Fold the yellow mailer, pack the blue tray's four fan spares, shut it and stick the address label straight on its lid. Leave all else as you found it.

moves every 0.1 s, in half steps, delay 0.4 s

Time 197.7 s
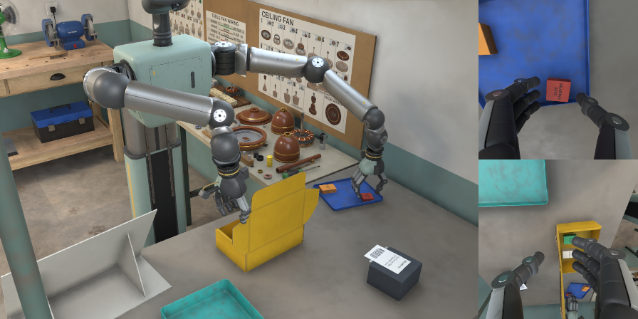C529 R499700527512598513439497579044t500468645i523530646m500530647r477530646e419612537 L624756638500600500599500511058t500538645i523463646m500463646r477463647e569646676

hold
Lt500497500i500503500m500503500r500503500
Lt500495500i500505500m500505500r500505500
hold
Lt500495500i500505500m500505500r500505500
Lt500495500i500505500m500505500r500505500
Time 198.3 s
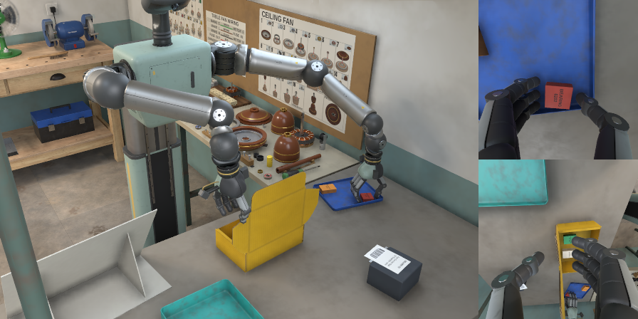C529 R499700527512598513439497579044t500468645i523530646m500530647r477530646e419612537 L624758639500600500599500511057t500538645i523463646m500463647r477463647e569648675

Lt500495500i500505500m500505500r500505500
Lt500495500i500505500m500505500r500505500
Lt500495500i500505500m500505500r500505500
Lt500495500i500505500m500505500r500505500
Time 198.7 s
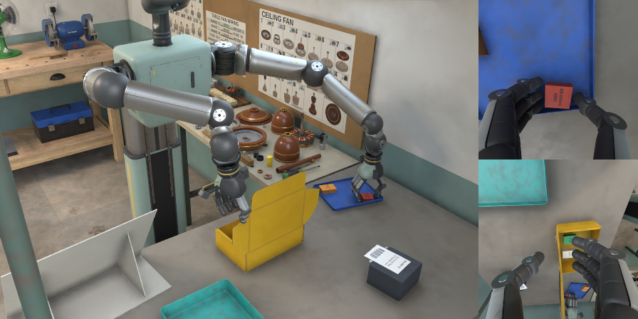C529 R499700527512598513439497579044t500468645i523530646m500530647r477530646e419612537 L624758638500600500599500511047t500534645i523468646m500469647r477469647e569648675

Lt500499500i500505500m500501500r500505500
Li500501500r500501500
Lt500493498i500502499m500503499r500503499
Lt500486496i500504498m500506498r500505498
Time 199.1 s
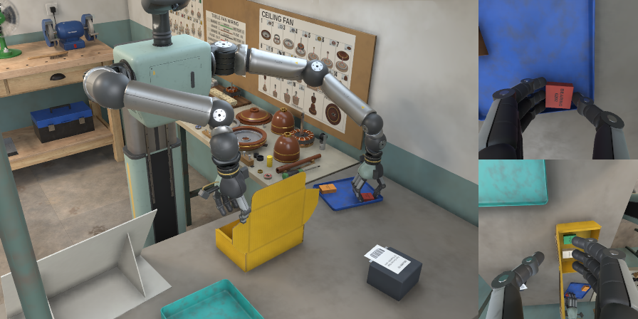C529 R499700527512598513439497579044t500468645i523530646m500530647r477530646e419612537 L624758638500600500599500511040t500531645i523474647m500473647r477474647e569648675

Lt500483495i500507498m500508498r500508498
hold
hold
Lm500508498r500508498
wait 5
L496476501
L496450501
L489418497
L470402489500498500500
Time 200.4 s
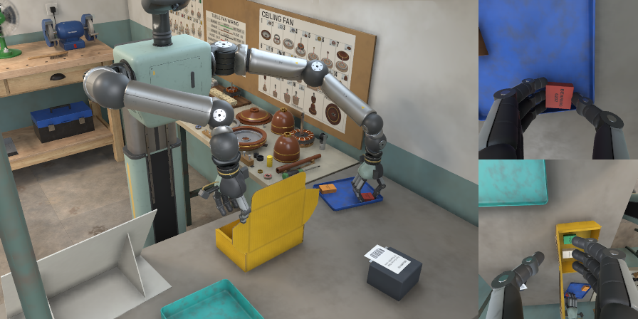C529 R499700527512598513439497579044t500468645i523530646m500530647r477530646e419612537 L624758638500600500599500511037t500529644i523474646m500474646r477475647e569648675

L432430468502490500500
L396468448502486500500e500480516
L379488438502484501500e502492500
L381488437500482502500e501496489
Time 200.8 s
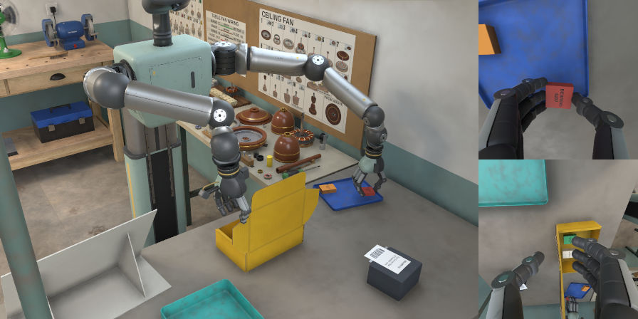C529 R500700527512598513439497579044t500468645i523530646m500530647r477530646e419612537 L623746638500600499599500511037t500529644i523474646m500474646r477475647e570638683

L379490438500482500500e501498479
L379490440500482500500e500500467
L377490438500482502500e498502453
L379488438500482502500e496502443
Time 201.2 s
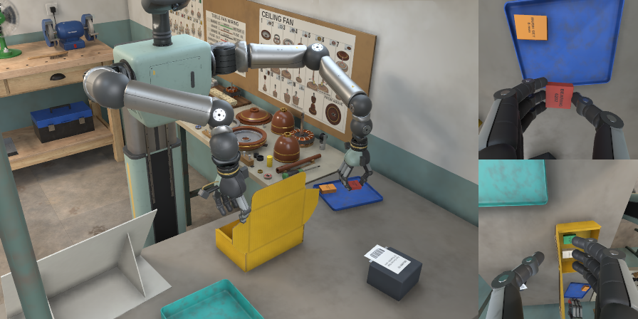C529 R499700527512598513439497579044t500468645i523530646m500530647r477530646e419613538 L604740628501600500598499520037t500529644i523474646m500474646r477475647e570636686

L377488437500484502500e491506432
L379490438500484500500e489506426
L379490438500482500500e483504418
Re506506500 L379490440500482502500e472488406
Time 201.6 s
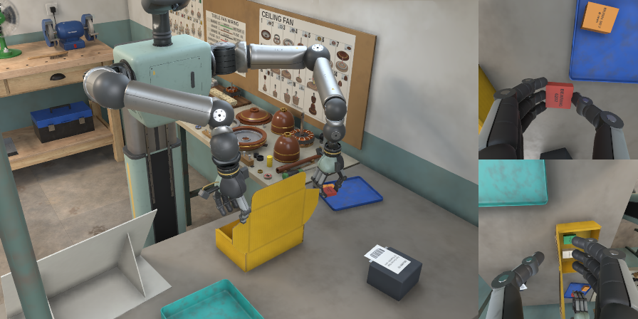C529 R499700527512598513439497579044t500468645i523530646m500530647r477530646e420613538 L575738612501600500594499535037t500529644i523474646m500474646r477475647e570635677

L379490438500482502500e467484403
L381490439500482500500e455476398
L379492440500482500500e447482398
L394496447500484500500
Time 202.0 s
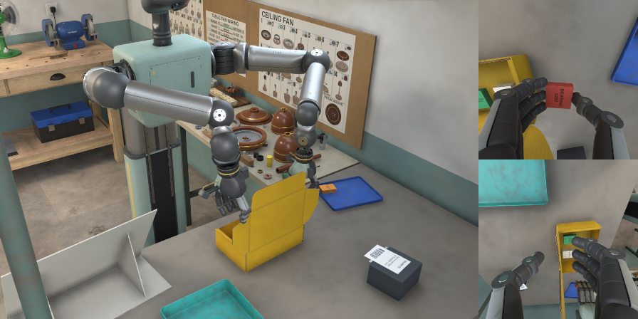C529 R499700527512598513439497579044t500468645i523530646m500530647r477530646e420612538 L552736599501600500589499545037t500529644i523474646m500474646r477475647e568636665

L447534476
L501570506
L519592516499498502500
L513590509
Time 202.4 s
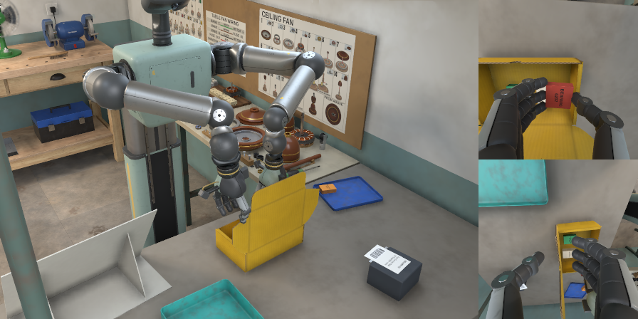C529 R499700526512598513439497579044t500468645i523530646m500530647r477530646e420613537 L523734583501600500581499558037t500529644i523474646m500474646r477475647e556632638

L503568503
L498538500
L496518501
L498510500
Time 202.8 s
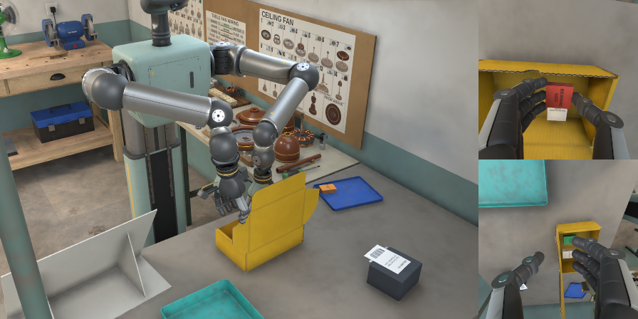C529 R499700527512598513439497579044t500468645i523530646m500530647r477530646e419613537 L521750583500600501579500561037t500529644i523474646m500474646r477475647e555643637

hold
hold
L499498502
hold
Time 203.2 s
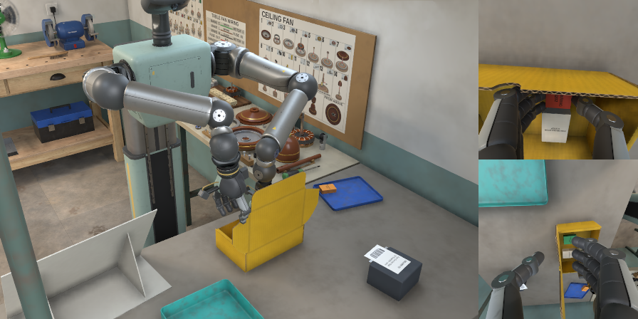C529 R499700526512598513439497579044t500468645i523530646m500530647r477530646e419613537 L521758583500600500579500561037t500529644i523474646m500474646r477475647e554648636

Lt500489498i500506499m500506499r500506499
Lt500496500i500502500m500502500r500502500
Lt500501500i500499500m500499500r500499500
hold
Li500499500m500499500r500499500
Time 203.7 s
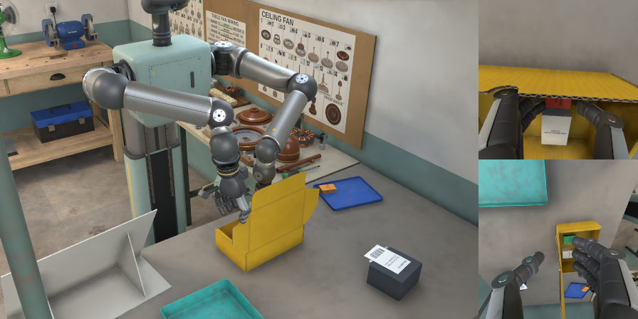C529 R499700526512598513439497579044t500468645i523530646m500530647r477530646e419613537 L521759583500600500579500561037t500529644i523474646m500474646r477475647e554648636

Lt500501500i500499500m500499500r500499500
Lt500503500i500497500m500497500r500497500
Lt500507500i500493500m500493500r500492500
Li500493500
Lt500504500m500495500
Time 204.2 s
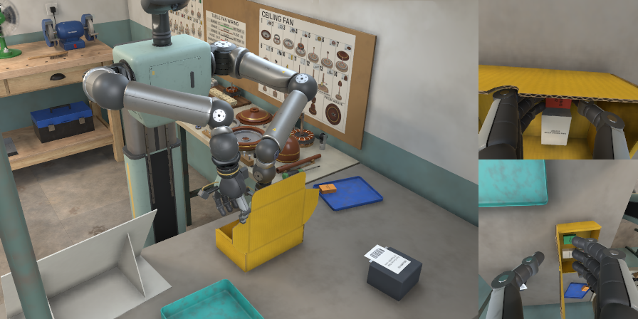C529 R499700527512598513439497579044t500468645i523530646m500530647r477530646e419613537 L521759583500600500579500561041t500531645i523473646m500472647r477473647e554648636

hold
hold
hold
hold
